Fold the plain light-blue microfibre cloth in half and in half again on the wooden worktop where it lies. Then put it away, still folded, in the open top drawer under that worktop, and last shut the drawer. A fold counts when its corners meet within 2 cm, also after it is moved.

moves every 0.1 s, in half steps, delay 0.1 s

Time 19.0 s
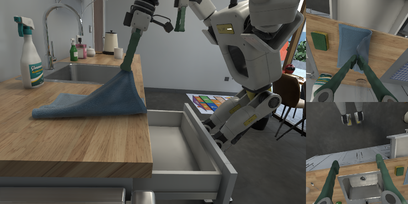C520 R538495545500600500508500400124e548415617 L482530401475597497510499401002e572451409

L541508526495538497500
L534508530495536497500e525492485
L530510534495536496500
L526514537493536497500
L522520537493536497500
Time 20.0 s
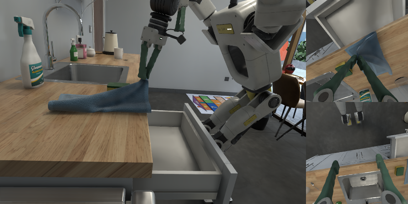C520 R538495545500600500508500400124e548415617 L495541419479598501446489417002e580452403

hold
hold
hold
hold
L506500516502494501500
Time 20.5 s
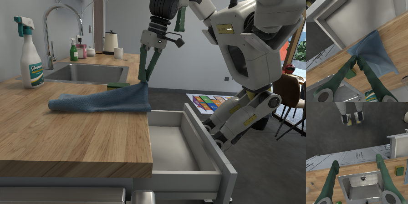C520 R538495545500600500508500400124e548415617 L495542421480598502441489420002e579453403

L508500530504488502500
L507500523502490501500
hold
hold
hold
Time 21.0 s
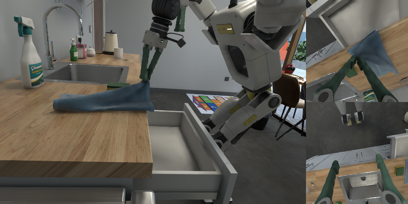C520 R538495545500600500508500400124e548415617 L496542425479598501447490416002e580454403

L501500516503496499500e495492506
L501500530504494497500
L500498522503496499500
hold
hold
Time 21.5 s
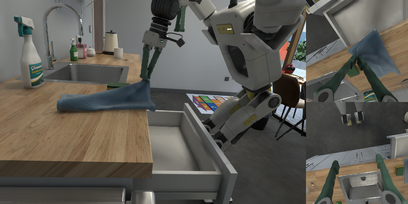C520 R538495545500600500508500400124e548415617 L496542430480598503449492414002e579453404

hold
hold
hold
L498518519500494500500
L495536533503490499500
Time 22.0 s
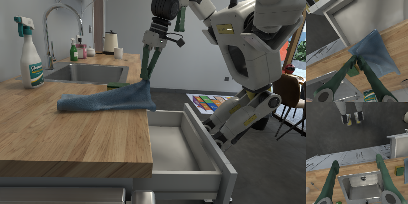C520 R538495545500600500508500400124e548415617 L496543430479598503450492414002e579453404

L493544537503490499500
L493544532502492501500
L496542522
L498536514502498501500
L498530508
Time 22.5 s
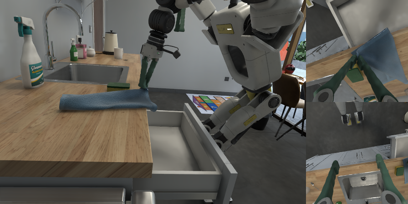C520 R538495545500600500508500400124e548415617 L494554438480598502456493410002e574458406

L500524504500498500522e494504504
L502514505
L503502508
L505496509
L505492509
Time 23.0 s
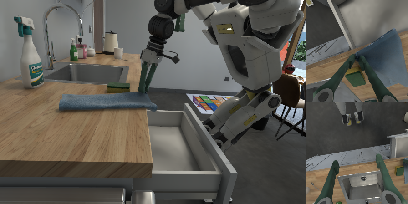C520 R538495545500600500508500400124e548415617 L495558440480598502457493410020e572459407

L505490509
L505488509
L504478506
L500468500
L488464474497494505503
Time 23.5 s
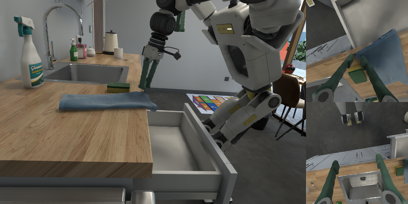C520 R538496545500600500508500400124e548415617 L496554442480598502457493410024e572458407

L474466443496484513505
L466470424494478517500e526494484
L463476416493474519500e523498484
L462482417490474520500e520502485
L461486419490474520500
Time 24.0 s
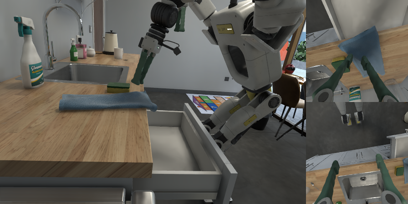C520 R538495545500600500508500400124e548415617 L488546424467594493475484404029e578456403

L464490423492474521500
L463490420491472522503e512530484
L463494416496472522500e515530483
L462500413500474522500
L459502411506476525500
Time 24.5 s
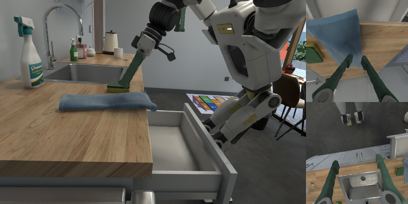C520 R538495545500600500508500400124e548415617 L478544402454586478504477403032e582461399

L457504410510478525500
L459508409513480524500
L459508411512480526500e511524490
L460508412512480526500
L462506422511482523500
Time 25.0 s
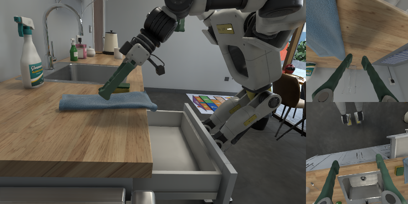C520 R538496545500600500508500400124e548415617 L467545377441577475528490404032e585468396

L471506440509486518500
L480504459506492512500
L488502479503496508500
hold
hold
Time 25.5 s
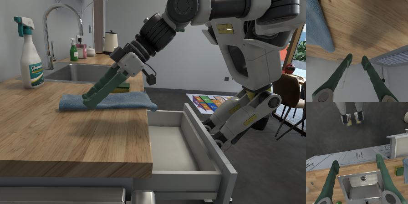C520 R538495545500600500508500400124e548415617 L461546365435571474537500407032e584473396

hold
hold
hold
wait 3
L490500517499508497500
L477500533499520497500
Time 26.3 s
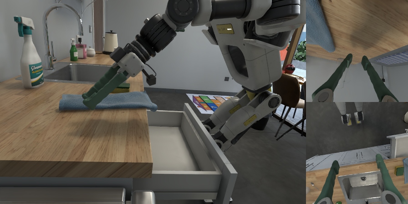C520 R538495545500600500508500400124e548415617 L461546365434571474537500407032e584474396

L466498548500528496500
L463498553500534496500
L460496560500536496500e463490526
L460498560500536496503
L459496562502536496500
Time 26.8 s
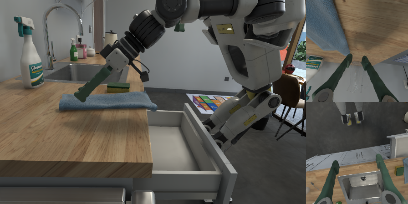C520 R538495545500600500508500400124e548415617 L451546379432573493508499400032e577473400

L462500560500536496500
L461498559500536496500
L460500560500536496500
L461508563500532496500
L461514563501526498500e435530575
